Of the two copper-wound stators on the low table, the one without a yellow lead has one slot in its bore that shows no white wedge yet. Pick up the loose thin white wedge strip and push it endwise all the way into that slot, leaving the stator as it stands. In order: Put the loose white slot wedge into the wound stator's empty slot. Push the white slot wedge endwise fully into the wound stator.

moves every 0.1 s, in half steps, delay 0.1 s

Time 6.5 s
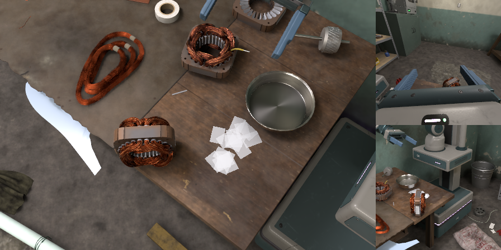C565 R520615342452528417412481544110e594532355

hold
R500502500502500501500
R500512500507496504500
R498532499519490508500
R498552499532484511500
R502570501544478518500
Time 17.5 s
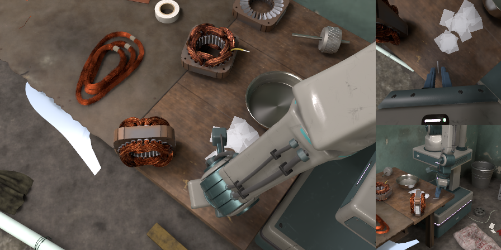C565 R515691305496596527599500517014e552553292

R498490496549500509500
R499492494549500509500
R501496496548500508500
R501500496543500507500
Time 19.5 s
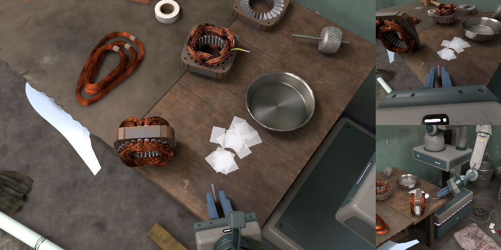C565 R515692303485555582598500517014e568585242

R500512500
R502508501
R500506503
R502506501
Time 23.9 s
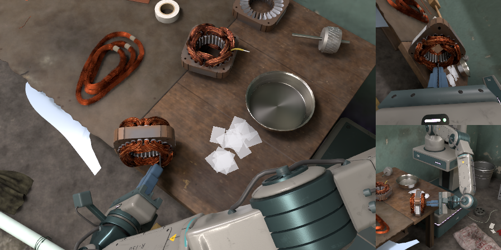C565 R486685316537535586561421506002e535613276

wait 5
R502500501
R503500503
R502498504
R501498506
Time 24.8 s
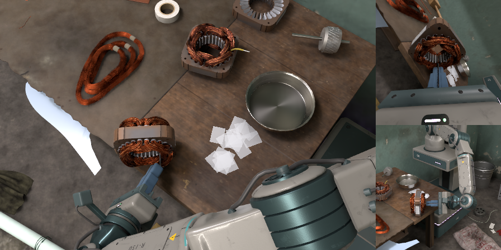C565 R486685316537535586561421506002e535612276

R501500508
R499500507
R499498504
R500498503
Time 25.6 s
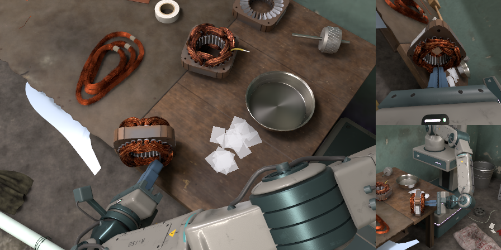C565 R486685318537535586561421506002e535612277

hold
hold
hold
hold
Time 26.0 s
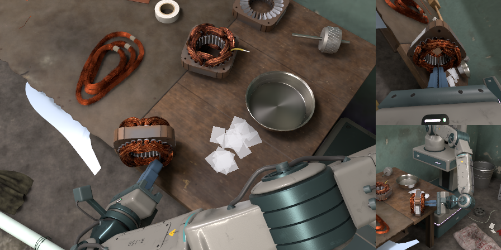C565 R486685318537535586561421506002e535612277

hold
hold
R500500503
hold
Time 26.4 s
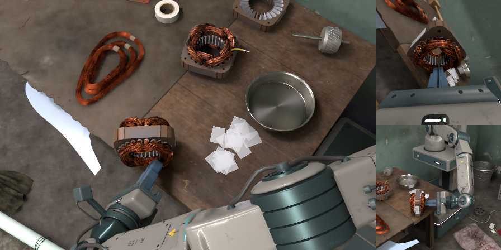C565 R486685318537535586561421506002e535612277

hold
R500498503
hold
hold
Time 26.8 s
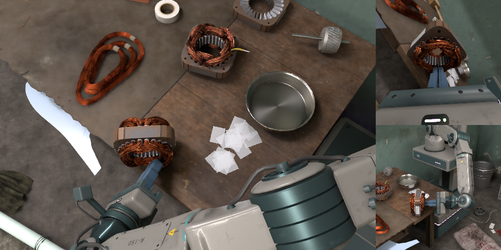C565 R486684318537535586561421506002e535612277

R497500503
hold
hold
hold
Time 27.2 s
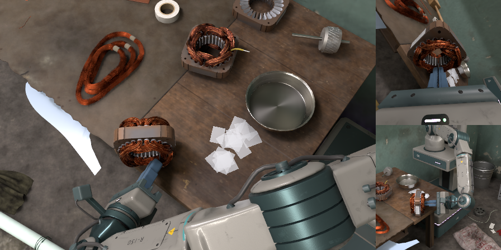C565 R486685318537535586561421506002e534612277

R500500500500498500506
hold
hold
hold
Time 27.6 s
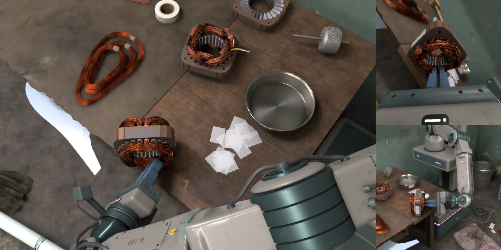C565 R486685318536535586561421507006e535612277

hold
R499498494
R500498490502500501497
R500498490505500507500
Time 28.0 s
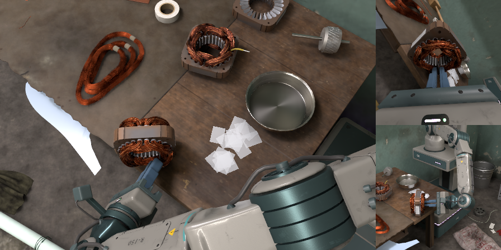C565 R486684318536535586561421507006e535612277

R499500494510500516500
R498500496516498528500
R498498496521496538500
R498498493526496544500
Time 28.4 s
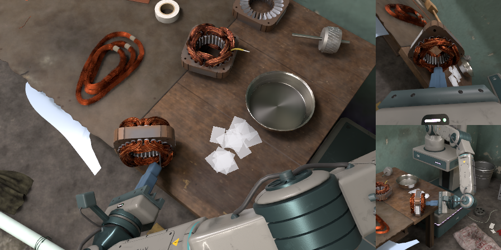C565 R485684316530532590572431500000e537611272

R498498493529496550500
R499500494527496546500
R501500496524498540500
R498500499519498531500
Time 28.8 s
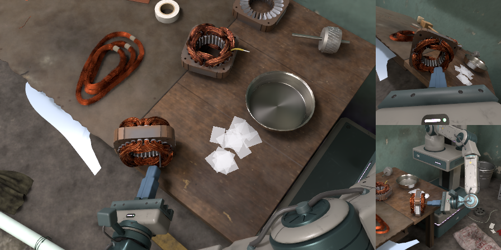C565 R485684315519523595590457492000e541614265

R500498503513498521500
R502498504507498511500e507508488
R501498506
hold
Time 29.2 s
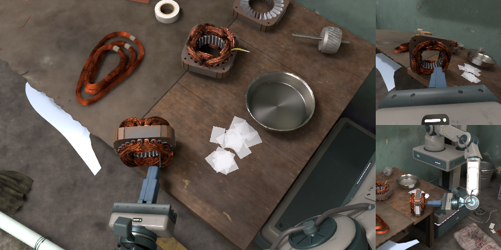C565 R485684315515516598596474490000e543617262

hold
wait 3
R499500502
R499500504
R501500506
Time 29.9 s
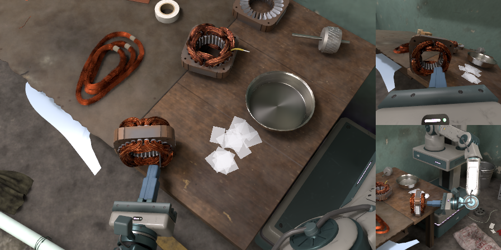C565 R485684316515516598596474490000e543617262

R501500506
hold
R500500503
hold
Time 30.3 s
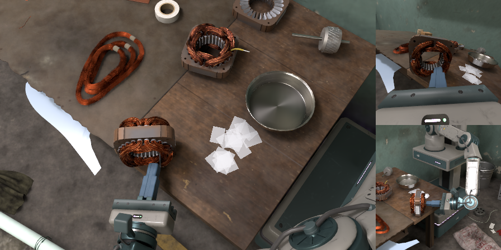C565 R485684316515516598596474490000e543617262

hold
R499500502
hold
R500500503
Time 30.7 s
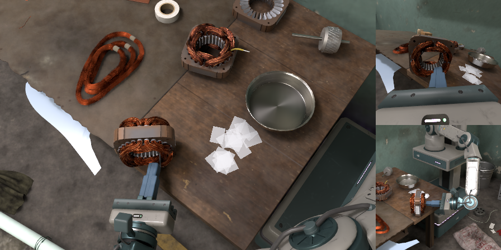C565 R485684317515516598596474490000e543617262

hold
hold
R499500504
hold
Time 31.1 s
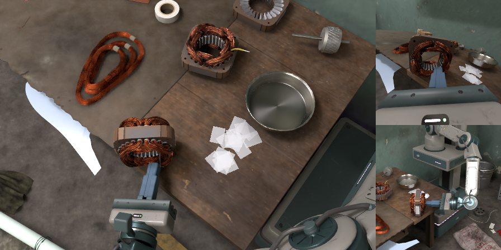C565 R485684317515516598596474490000e543617262

hold
hold
R501500506
hold
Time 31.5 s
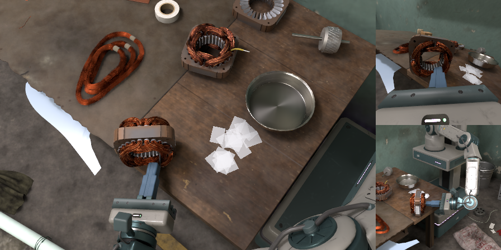C565 R485684317515516598596474490000e543617262

hold
R501500506
hold
hold
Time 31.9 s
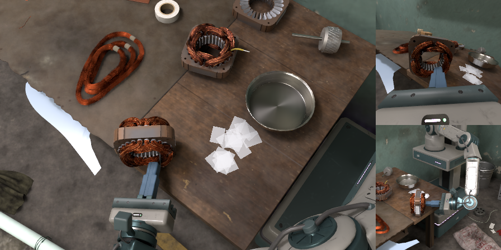C565 R485684317515516598596474490000e542617262

hold
hold
R499498504
hold
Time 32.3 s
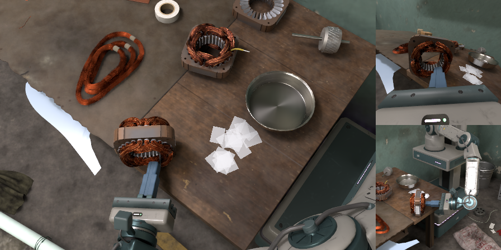C565 R485684317515516598596474490000e542617263

R501500506
hold
R501500506
hold
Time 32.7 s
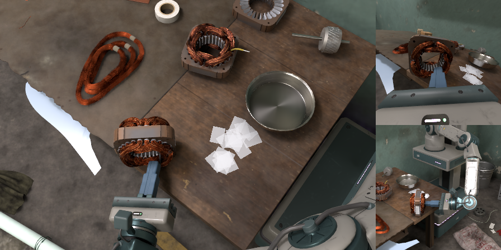C565 R485684318515516598596474490000e542616263

hold
R501500506
hold
hold
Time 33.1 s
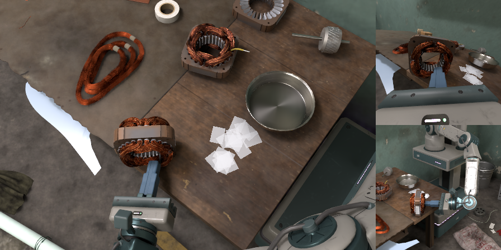C565 R485684318515516598596474490000e542616263

R501498506
hold
R499500507
hold
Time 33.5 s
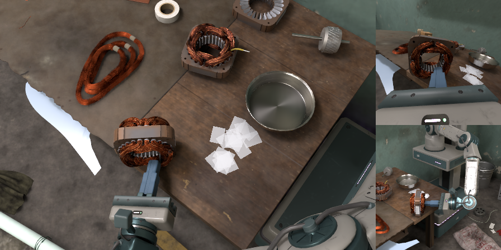C565 R485684318515516598596474490000e542616263

R501500506
hold
R501500506
hold
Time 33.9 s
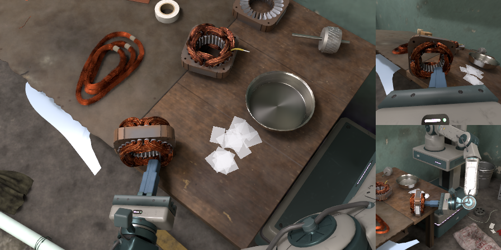C565 R485684318515516598596474490000e542616263

R501500506
R499500507
hold
hold
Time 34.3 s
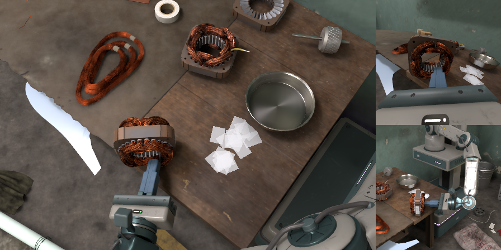C565 R485684319515516598596474490000e542616263

R501500506
hold
hold
hold
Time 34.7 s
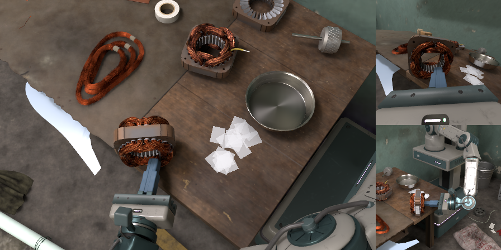C565 R485684319515516598596474490000e542616263

R501500506
hold
hold
R501500506
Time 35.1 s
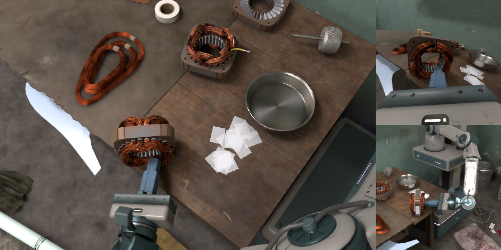C565 R485684319515516598596474490000e542616263

hold
R501500506
hold
R501500506
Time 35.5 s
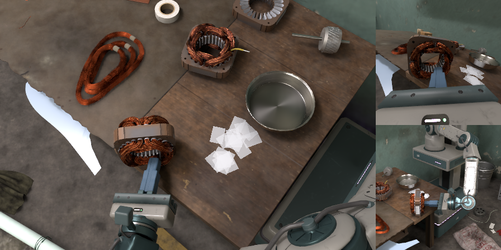C565 R485684319515516598596474490000e542616263

hold
R499500507
hold
hold
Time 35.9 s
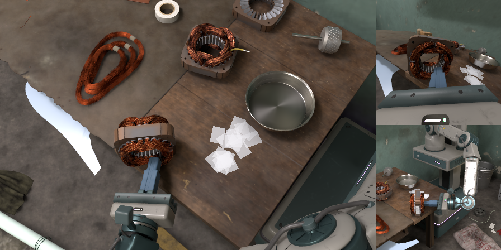C565 R485684320515516598596474490000e542616263

hold
hold
R498500506
hold
